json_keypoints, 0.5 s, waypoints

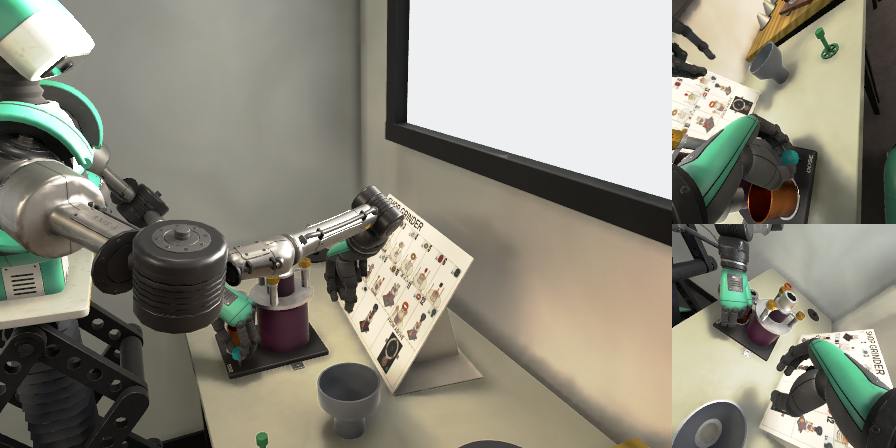R 483 -209 201, 0 0 -100, 0 100 0, 30, tips 15 24 124, 24 69 125, 6 70 125, -10 40 66, -22 39 59. L 311 -62 53, 11 8 -99, -67 74 -1, 16, tips 15 -30 124, 24 -62 125, 6 -60 126, -10 -43 56, -22 -42 51. Base. Camera 172 -972 651, 34 87 -35, 93 -37 -2
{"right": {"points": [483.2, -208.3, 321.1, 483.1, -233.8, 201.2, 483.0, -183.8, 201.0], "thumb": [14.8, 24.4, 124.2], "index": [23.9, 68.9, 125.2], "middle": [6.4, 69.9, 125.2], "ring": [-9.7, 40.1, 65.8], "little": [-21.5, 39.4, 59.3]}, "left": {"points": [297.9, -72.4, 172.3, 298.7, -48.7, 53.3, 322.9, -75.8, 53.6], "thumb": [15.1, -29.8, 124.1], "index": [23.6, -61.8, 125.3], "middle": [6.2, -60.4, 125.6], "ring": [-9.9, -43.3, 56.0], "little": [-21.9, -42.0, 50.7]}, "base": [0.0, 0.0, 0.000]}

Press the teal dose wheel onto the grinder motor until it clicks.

{"right": {"points": [483.3, -208.3, 321.1, 483.1, -233.5, 201.2, 483.1, -184.1, 201.0], "thumb": [15.0, 24.5, 124.2], "index": [23.5, 68.6, 125.2], "middle": [6.2, 69.4, 125.1], "ring": [-9.7, 40.1, 65.9], "little": [-21.3, 39.4, 59.3]}, "left": {"points": [298.0, -72.6, 158.5, 304.6, -54.2, 39.6, 318.9, -70.2, 39.8], "thumb": [16.0, -43.1, 120.3], "index": [22.0, -53.7, 122.4], "middle": [5.4, -53.3, 122.5], "ring": [-10.2, -42.7, 55.7], "little": [-21.5, -42.0, 50.6]}, "base": [0.2, -0.1, 0.000]}
